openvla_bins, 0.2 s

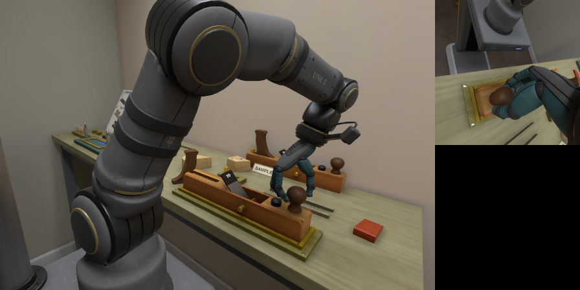R 167 104 482, 25 94 23, -96 21 18, 34, tips 13 14 104, 18 61 105, 4 61 105. Base. Camera 335, 3 -96 -27

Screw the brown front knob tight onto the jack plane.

128 128 129 125 214 152 61 128 130 127 128 126 128 128 126 128 128 128 128
